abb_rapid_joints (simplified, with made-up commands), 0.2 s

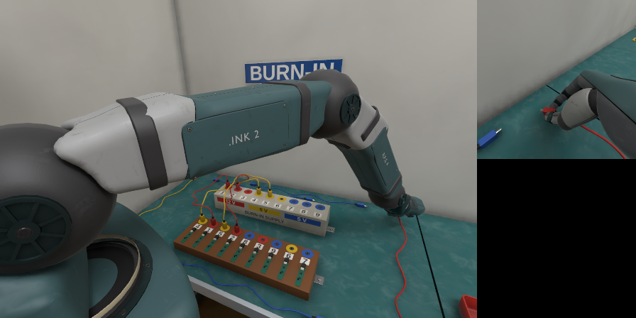R joints 13 80 60 -10 51, 820 -143 38, 47 37 -80, 62 -78 1, 1, tips 15 35 124, 16 58 126, 7 44 65. Torso joints 734. Base. Camera 62 -236 508, 64 66 -39, 70 -71 -6
MoveAbsJ [13.3,79.8,60.0,-10.4,50.8], v10, fine, tool0;
g_MoveTo 0.8;
Set_thumb [15.3,35.2,124.4];
Set_index [15.7,57.9,126.4];
Set_middle [6.6,44.2,65.0];
Set_torso [733.9];
Set_base [0.0,0.0,0.0];

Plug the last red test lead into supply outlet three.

MoveAbsJ [13.1,78.8,58.5,-5.2,46.9], v150, fine, tool0;
g_MoveTo 0.0;
Set_thumb [15.9,42.1,122.3];
Set_index [16.7,49.6,124.0];
Set_middle [6.6,44.1,64.8];
